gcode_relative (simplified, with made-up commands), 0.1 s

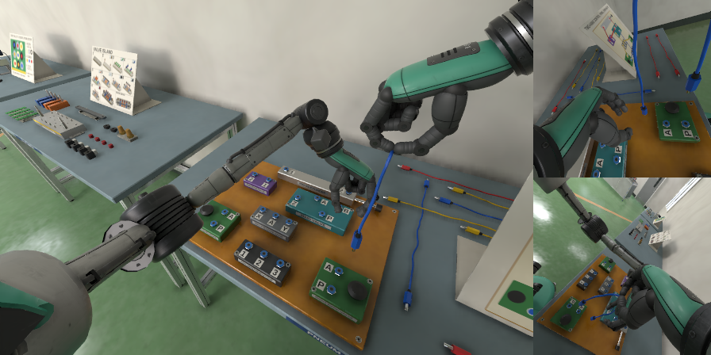R 413 -50 1152, 0 6 -100, 17 98 6, 0, tips 18 39 107, 19 52 108, 6 45 63, -10 43 56, -22 42 51. L 492 -38 945, -33 -6 -94, -16 99 -1, 31, tips 15 -24 124, 24 -70 125, 7 -70 125, -10 -40 66, -21 -39 60. Base. Head 18 36. Camera 125 26 1335, 71 24 -66, 30 -95 -3

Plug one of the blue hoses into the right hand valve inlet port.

T2 G91 G1 X-7.4 Y-5.6 Z-2.5 A0.0 B0.0 C0.0 S31.2
